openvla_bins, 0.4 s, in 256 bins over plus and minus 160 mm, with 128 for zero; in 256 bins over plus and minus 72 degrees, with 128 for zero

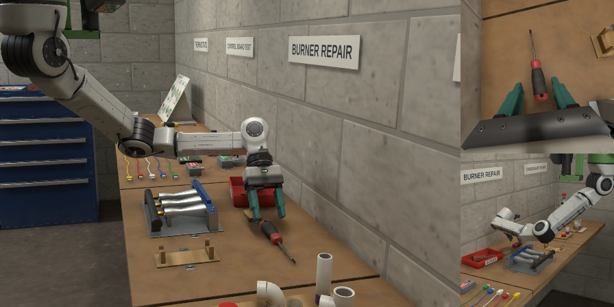R 98 154 1186, 14 93 -35, -97 6 -25, 57. Base. Camera 481, 1 -97 -23

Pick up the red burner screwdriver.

128 151 130 128 128 128 154 128 128 128
